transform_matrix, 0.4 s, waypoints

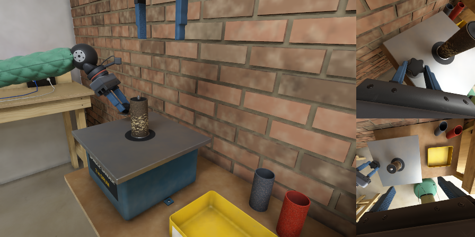R 721 60 467, 0 0 -100, 0 -100 0, 110. L 783 313 227, 35 -51 -79, -83 -56 0, 43. Base. Camera 383 -299 460, 70 61 -36, 67 -74 3
right matrix: 1.000 0.000 -0.002 0.721 0.000 -1.000 -0.002 0.060 -0.002 0.002 -1.000 0.467; gripper: 0.110
left matrix: 0.444 -0.827 0.346 0.783 -0.648 -0.562 -0.514 0.313 0.619 0.004 -0.785 0.227; gripper: 0.043
base: 0.000 0.000 0.000

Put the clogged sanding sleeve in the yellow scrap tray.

right matrix: 0.994 -0.055 0.090 0.735 -0.053 -0.998 -0.014 0.116 0.091 0.009 -0.996 0.415; gripper: 0.070
left matrix: 0.444 -0.826 0.347 0.783 -0.647 -0.563 -0.514 0.313 0.620 0.004 -0.785 0.227; gripper: 0.034
